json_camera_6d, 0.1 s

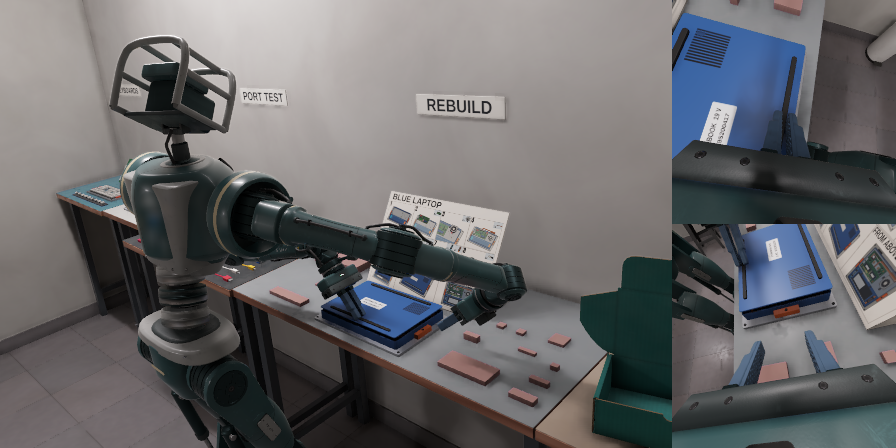R 275 227 1402, -43 49 75, 73 -30 61, 57. L 59 233 1542, 51 85 -17, -72 31 -62, 8. Base. Camera 811, -11 -93 -34
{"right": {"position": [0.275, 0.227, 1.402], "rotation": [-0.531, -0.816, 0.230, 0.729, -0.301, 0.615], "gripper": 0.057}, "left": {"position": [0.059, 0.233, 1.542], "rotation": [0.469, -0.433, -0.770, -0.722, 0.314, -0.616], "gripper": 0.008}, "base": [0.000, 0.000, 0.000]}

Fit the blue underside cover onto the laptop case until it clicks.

{"right": {"position": [0.275, 0.226, 1.402], "rotation": [-0.531, -0.816, 0.230, 0.729, -0.301, 0.615], "gripper": 0.057}, "left": {"position": [0.058, 0.239, 1.545], "rotation": [0.467, -0.433, -0.771, -0.722, 0.317, -0.616], "gripper": 0.000}, "base": [0.000, 0.000, 0.000]}
